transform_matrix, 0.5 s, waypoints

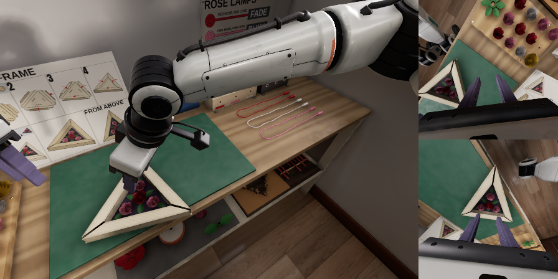R 401 131 914, 15 37 -92, -93 35 -1, 47. L 426 379 910, 0 -1 -100, 35 94 -1, 46. Base. Head -6 46. Camera 150 -8 1273, 69 -7 -72, -10 -99 0
right matrix: -0.323 -0.935 0.146 0.401 -0.859 0.355 0.369 0.131 -0.396 -0.006 -0.918 0.914; gripper: 0.047
left matrix: -0.937 0.349 -0.002 0.426 0.349 0.937 -0.006 0.379 0.000 -0.007 -1.000 0.910; gripper: 0.046
base: 0.000 0.000 0.000
head: -0.101 0.800

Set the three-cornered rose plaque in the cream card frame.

right matrix: -0.325 -0.936 0.139 0.400 -0.862 0.353 0.364 0.131 -0.390 -0.002 -0.921 0.919
left matrix: -0.938 0.348 -0.001 0.426 0.348 0.938 -0.005 0.379 -0.001 -0.005 -1.000 0.910
